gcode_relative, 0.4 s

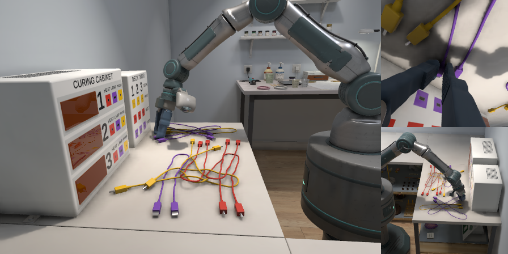R 674 199 18, 12 36 -92, -84 54 11, 12. Base. Camera 164 904 314, 45 -84 -30, -88 -47 -3

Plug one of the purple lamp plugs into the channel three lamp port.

G91 G1 X-0.6 Y0.4 Z21.1 A0.0 B0.0 C0.0 S0.3
